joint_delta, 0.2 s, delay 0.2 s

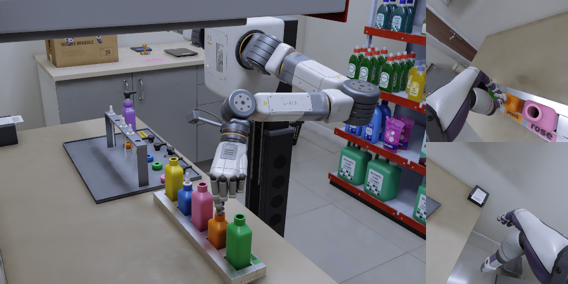R joints 99 84 -72 109 -96 81 -156, 492 -434 325, 0 0 -100, 100 0 0, 96, tips 15 -12 123, 21 106 124, 4 106 125, -13 107 122, -28 104 102. L joints 126 108 -126 116 44 -76 67, 405 593 132, 3 4 -100, -61 -79 -5, 1, tips 15 -35 124, 16 -57 126, 7 -45 62, -10 -42 56, -22 -42 51. Torso joints 747. Base. Camera 792 1346 640, -40 -83 -39, -90 43 1

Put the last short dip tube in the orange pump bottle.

R501499501499500502500500t500500500 L459492511497495525522499t502489497i502513495m500500500r500500500l500500501 T499 B500500500
